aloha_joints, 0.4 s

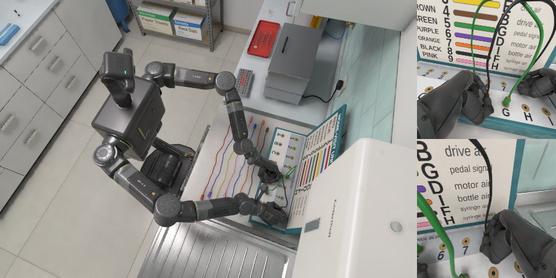R joints 93 22 -112 57 -120 27 -77, 746 -128 65, 32 52 -79, 89 -46 5, 1, tips 18 35 106, 19 57 107, 7 45 62, -10 44 56, -22 42 51. L joints 90 15 -107 73 30 -42 137, 676 -30 70, 35 -60 -72, -90 -44 -7, 2, tips 19 -34 106, 19 -57 107, 6 -46 62, -10 -43 56, -22 -42 50. Torso joints 279. Base. Camera 589 -397 1222, -21 38 -90, 93 36 -7
[1.569, 0.255, -1.875, 1.281, 0.530, -0.732, 2.383, 0.02, 0.019, -0.034, 0.106, 0.019, -0.057, 0.107, 0.006, -0.046, 0.062, -0.010, -0.043, 0.056, -0.022, -0.042, 0.050, 1.615, 0.386, -1.963, 0.987, -2.094, 0.469, -1.346, 0.01, 0.018, 0.035, 0.106, 0.019, 0.057, 0.107, 0.007, 0.045, 0.062, -0.010, 0.044, 0.056, -0.022, 0.042, 0.051, 0.279, 0.000, 0.000, 0.000]

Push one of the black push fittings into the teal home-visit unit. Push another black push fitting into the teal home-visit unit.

[1.568, 0.255, -1.876, 1.285, 0.537, -0.735, 2.377, 0.00, 0.019, -0.040, 0.103, 0.020, -0.051, 0.104, 0.006, -0.045, 0.062, -0.010, -0.043, 0.056, -0.022, -0.042, 0.051, 1.614, 0.384, -1.965, 0.990, -2.087, 0.475, -1.352, 0.00, 0.019, 0.040, 0.103, 0.020, 0.051, 0.104, 0.007, 0.045, 0.062, -0.010, 0.044, 0.056, -0.022, 0.042, 0.051, 0.278, 0.000, 0.000, 0.000]
